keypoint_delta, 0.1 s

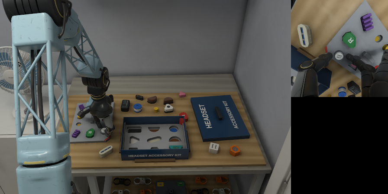R -213 890 900, -2 100 1, -65 -2 76, 39, tips 0 -32 176, 30 125 157, 0 30 178, -30 125 157. Base. Camera 943, -2 63 78, 100 3 0

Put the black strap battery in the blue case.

R501495502503500496498500503t500498500i500500500m500502500r500500500 B500500500
